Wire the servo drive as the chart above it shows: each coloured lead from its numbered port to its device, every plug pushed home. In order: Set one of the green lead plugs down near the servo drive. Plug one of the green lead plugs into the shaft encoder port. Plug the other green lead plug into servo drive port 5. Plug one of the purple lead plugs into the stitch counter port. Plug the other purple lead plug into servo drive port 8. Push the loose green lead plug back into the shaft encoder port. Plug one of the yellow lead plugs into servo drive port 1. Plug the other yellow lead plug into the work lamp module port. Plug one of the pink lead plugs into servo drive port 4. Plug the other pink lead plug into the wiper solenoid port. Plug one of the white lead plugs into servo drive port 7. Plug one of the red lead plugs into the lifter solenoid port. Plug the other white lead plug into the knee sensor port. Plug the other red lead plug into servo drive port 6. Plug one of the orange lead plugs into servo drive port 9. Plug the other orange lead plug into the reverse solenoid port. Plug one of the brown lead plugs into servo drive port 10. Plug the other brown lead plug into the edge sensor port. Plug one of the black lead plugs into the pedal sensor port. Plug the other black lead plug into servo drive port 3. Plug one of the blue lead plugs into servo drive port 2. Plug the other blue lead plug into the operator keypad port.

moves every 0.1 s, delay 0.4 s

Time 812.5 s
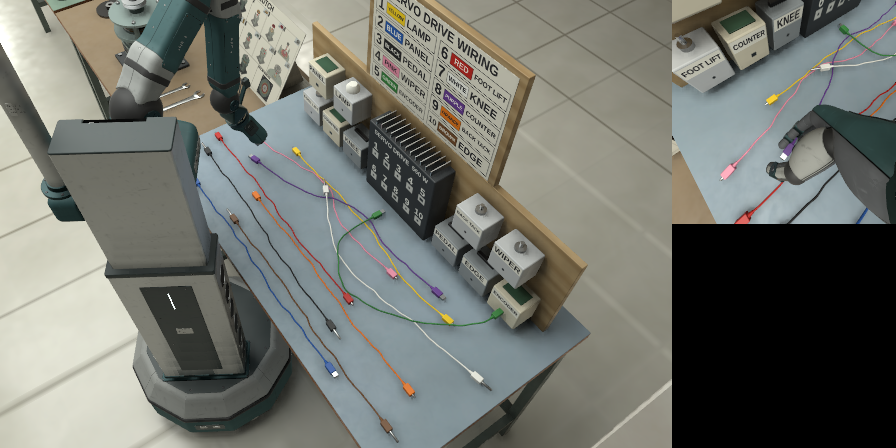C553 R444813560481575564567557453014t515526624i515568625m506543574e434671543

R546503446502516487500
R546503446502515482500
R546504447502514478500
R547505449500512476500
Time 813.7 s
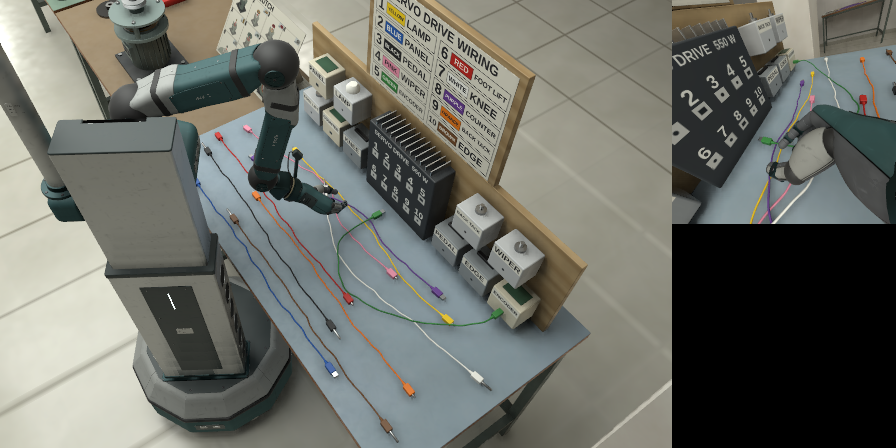C553 R505819505560556557561515422014t515526624i515568625m506543574e469701497

hold
R500500499
hold
hold
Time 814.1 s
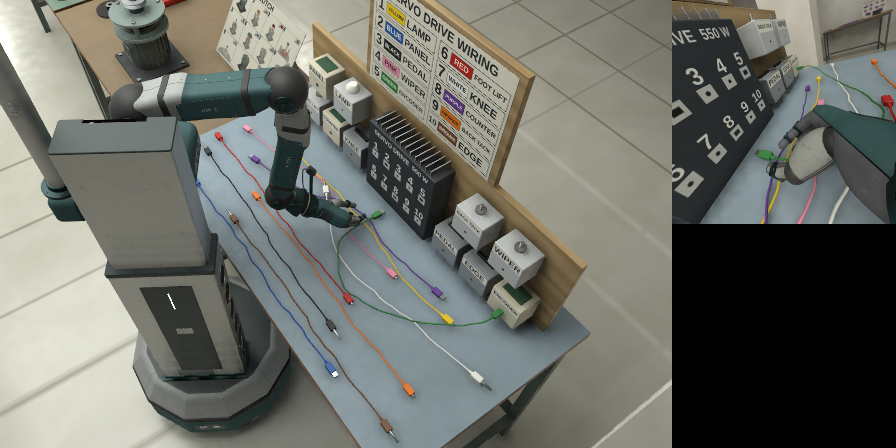C553 R514827504564553556562508422014t515526624i515568625m506543574e472712496

hold
R500500500
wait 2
R506502502
R512505503500499500500
R516508504
R518509505499499500500
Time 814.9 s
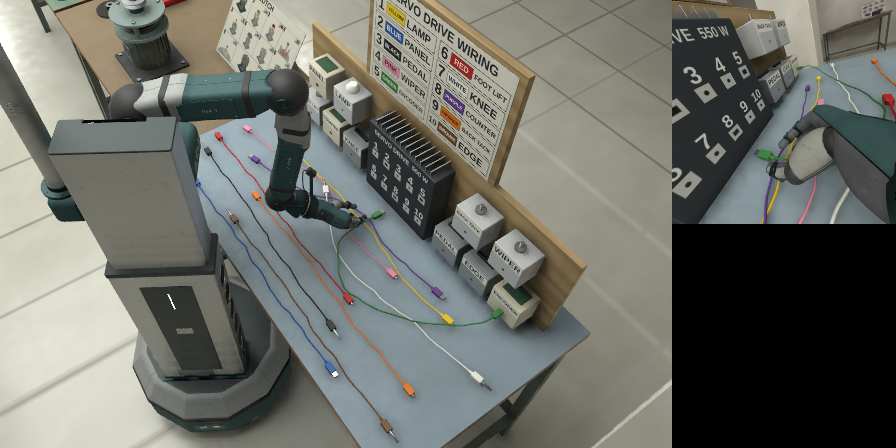C553 R514827504564553556562508422014t515526624i515568625m506543574e472712496

R518511505499499500500
R516511504500499500500
R511511502
R506509501
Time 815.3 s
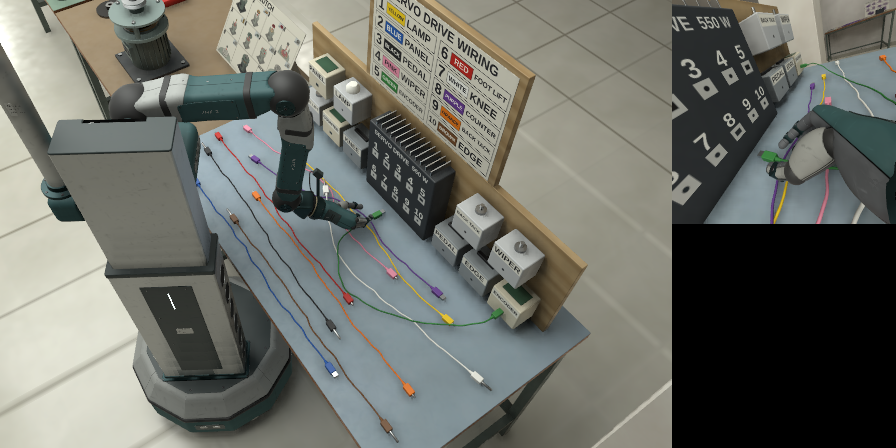C553 R521831506563553557563508423014t515526624i515568625m506543574e472715497

R502507500
R501505500
R500502499
hold
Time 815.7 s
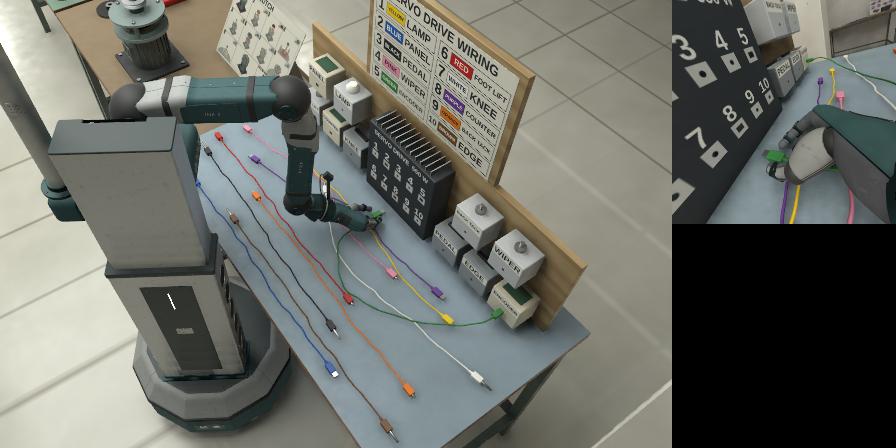C553 R526835507563553558564508423014t515526624i515568625m506543574e473719498

hold
Rt500504500i499497500
hold
Rt500504500i500496500
Rt500504500i500495500
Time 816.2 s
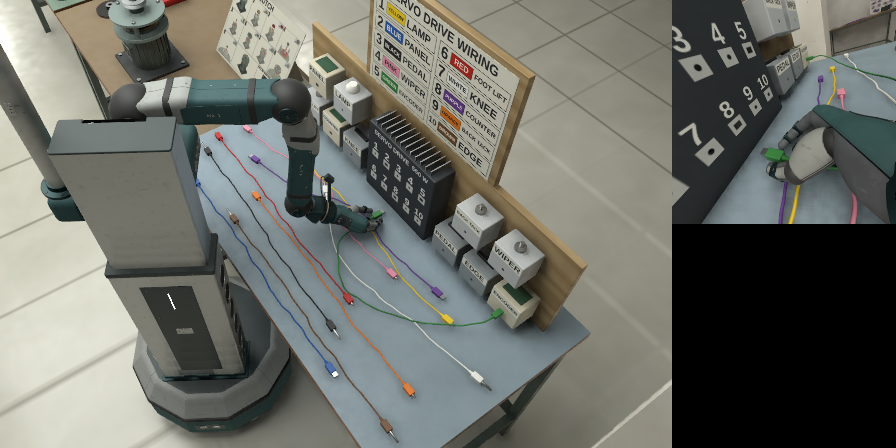C553 R526836507563552557564508423014t515526624i516567625m506543574e473720498

Rt500504500i500495500
Rt500504500i500495500
Rt499499500i500494500
Rt500504498i500494498
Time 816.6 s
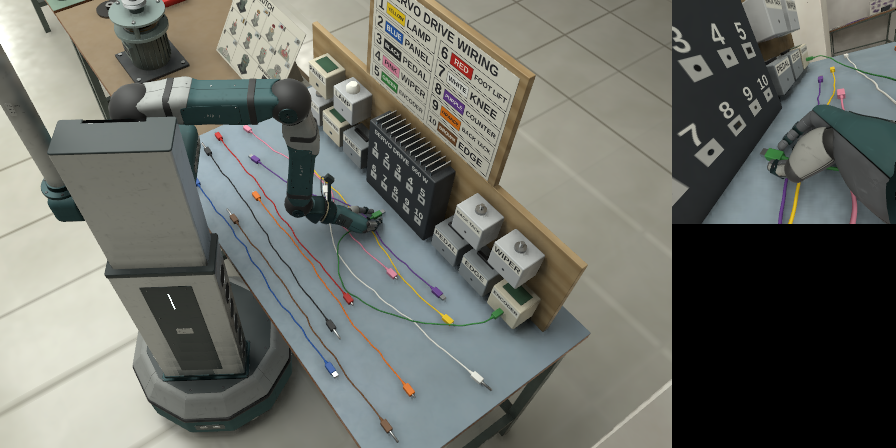C553 R526836506563552557564507423008t516531624i516564625m506543574e473720498

Rt501511497i501489496m500500497
Rt502517494i502486494
Ri502487495m500500497
Rt501516495i502486495m500500497
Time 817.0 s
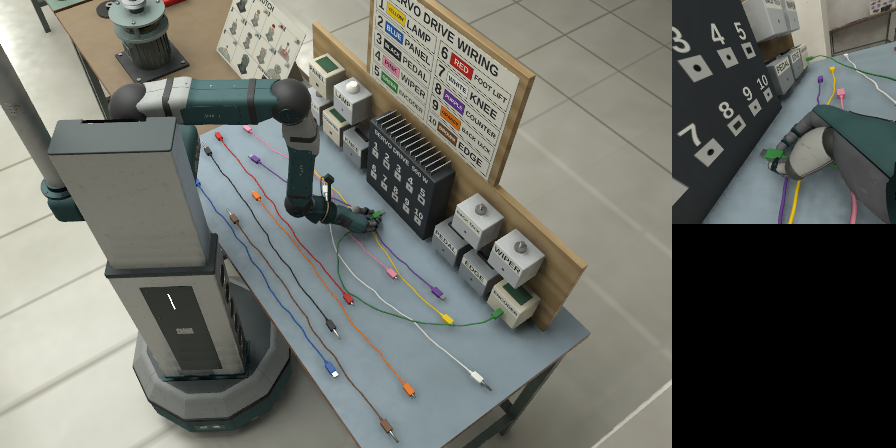C553 R526836506563552557564508423005t515532624i516559626m506543574e473720497

Rm500500497
Rm500500497
hold
R500499500m500500497
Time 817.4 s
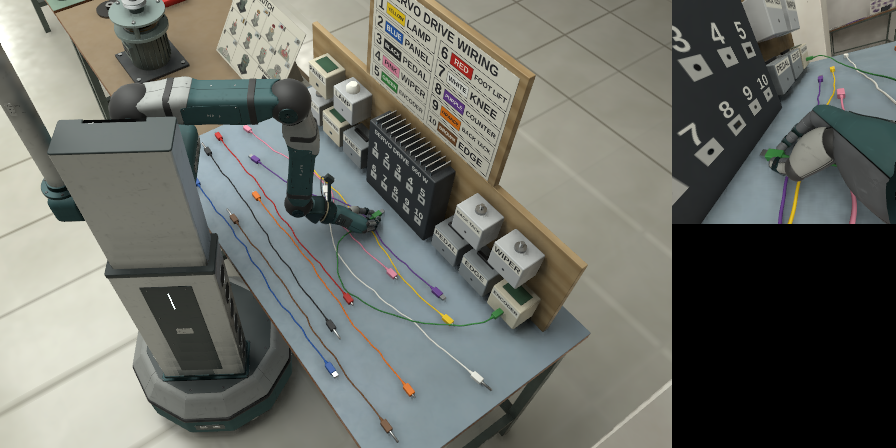C553 R526836507563553557564508423003t515534624i516559625m506544570e473720498

R501491499
R503480496500501500500t501512496i502488495m500500497
R503471492500502500500t501507498i501492497m500500497
R503465487500503500500t501506499i501494498
R502462477500505500500m500501499
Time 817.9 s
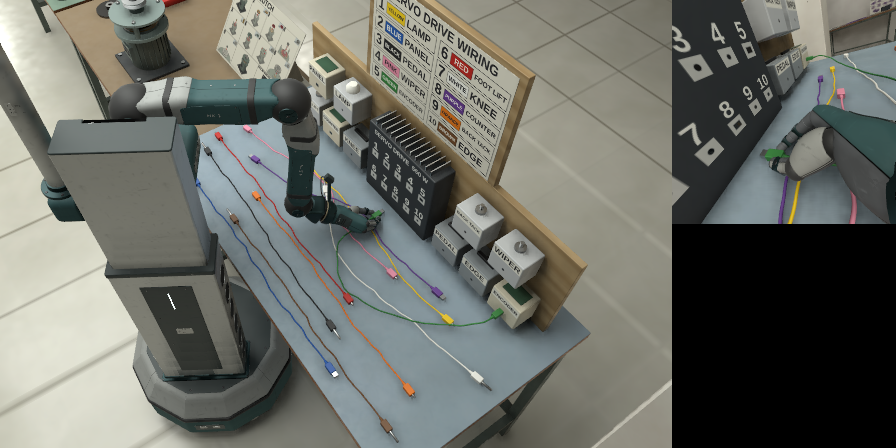C553 R526834506563553557564508423003t515534624i516560625m506544566e473719497

R501459467500507499500t501507498i501493498
R503458461499508498500t501508498
R508458462499507498500t501509497i501491497
R520466474499505499500t501510497i502489497m500500499
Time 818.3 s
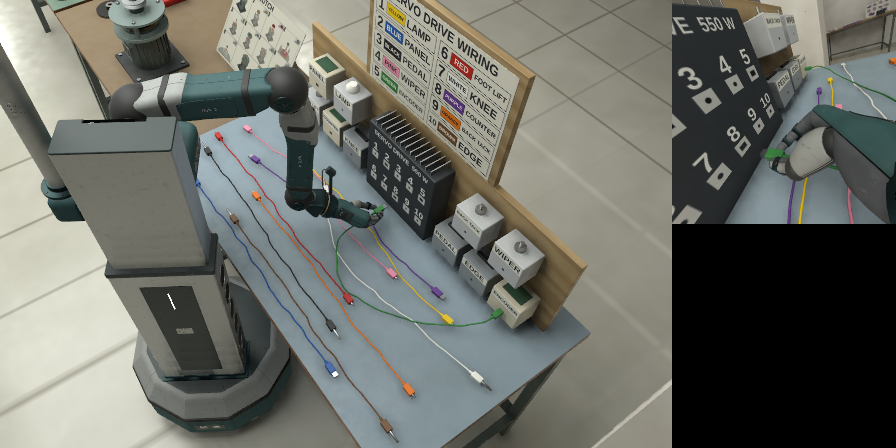C553 R527820500565553554560508420004t515533624i516560625m506544563e470705494

R530477488t501509497i502491497
R529488499500499499500t500506498i501493498
R522496504t501507498i501492498
R511499503500499500500t501506498i501493498
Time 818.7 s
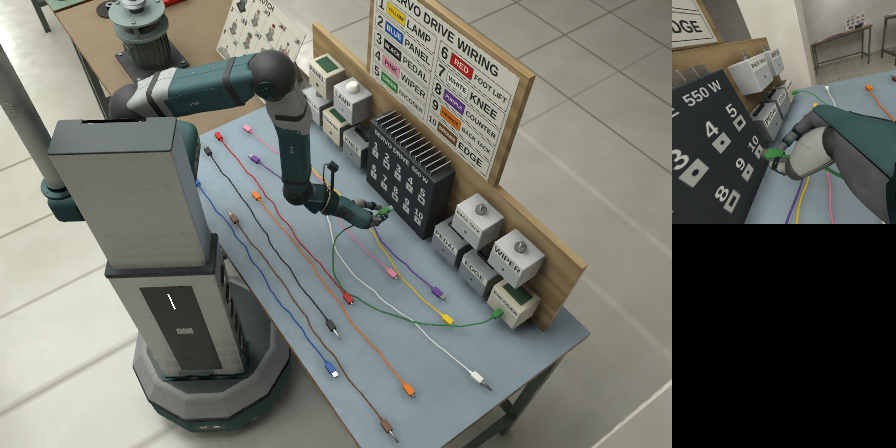C553 R531803485571552547552506415004t515534624i516560625m506545563e464690486

Ri501493498m500500501
hold
hold
hold
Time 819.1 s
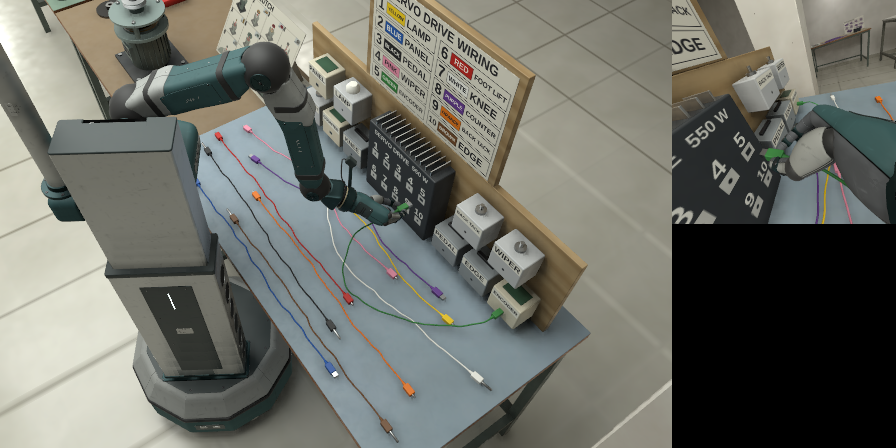C553 R541800486571551548553505416004t515534624i516560625m506545563e464689487

hold
hold
R505500501498499503500
R509499503497497506500
R510499504497497506500t501507499i501492498
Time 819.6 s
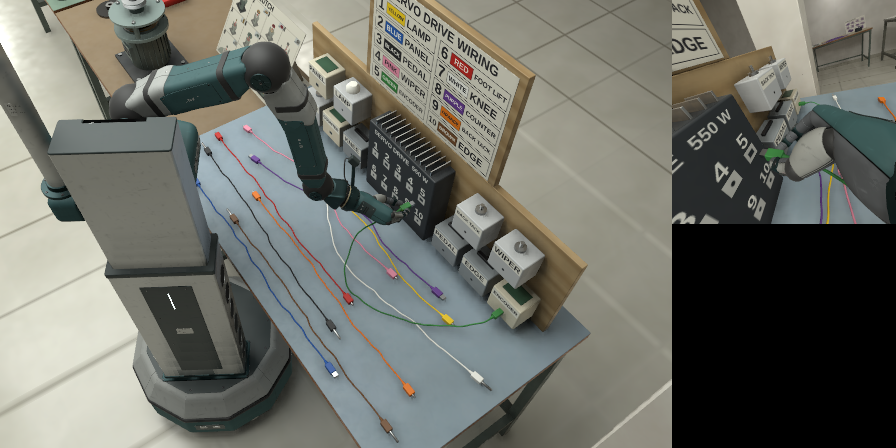C553 R541800486571551548553505416004t515533624i516560625m506545563e464689487

R509499504498498504500i501493498
R508499505499498502500
R507500505
R506500504
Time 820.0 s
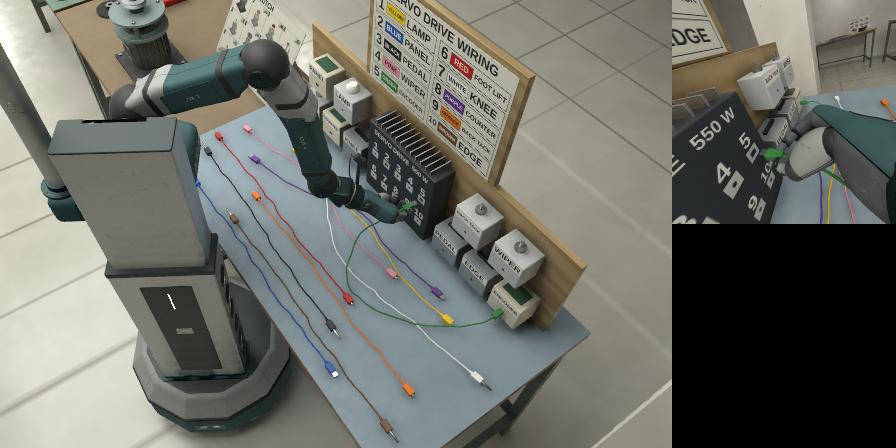C553 R544800487566557548555506417004t516533624i516560625m506545563e463687488

R505500503
R503500502500500500500
Rt501508497i501492497
Rt502510497i501490497
